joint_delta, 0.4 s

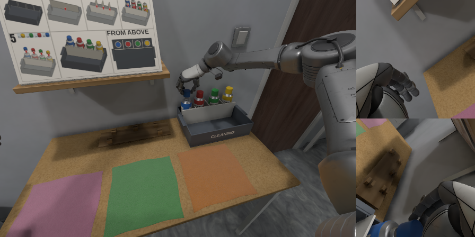R joints 97 63 -109 69 -25 43 91, 769 -240 199, 33 -3 -94, 20 98 3, 29, tips 15 29 134, 25 74 136, 6 73 135, -11 67 131. L joints 106 105 -92 123 -101 71 -131, 488 397 249, -3 14 -99, -99 -15 1, 69, tips 12 -8 134, 25 -93 135, 6 -93 135, -11 -94 131. Torso joints 605. Base. Head -15 38. Camera 138 -22 546, 76 -20 -62, -26 -97 0

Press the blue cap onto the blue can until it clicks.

R490497503499502495495485t499534487i497476492m500488496r500500500 L500500500500500500500501t500500500i500500500m500500500r500500500 B500500500
